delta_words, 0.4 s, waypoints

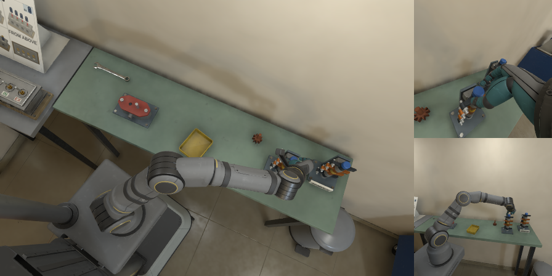R 350 897 230, -5 88 47, 99 0 11, 21, tips 12 16 105, 13 62 106, 6 37 60. Base. Camera 1084, 6 95 32, 100 -6 0

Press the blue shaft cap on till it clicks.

R up 15 near 8 open 2t500498500i500502500m499500502 B500500500
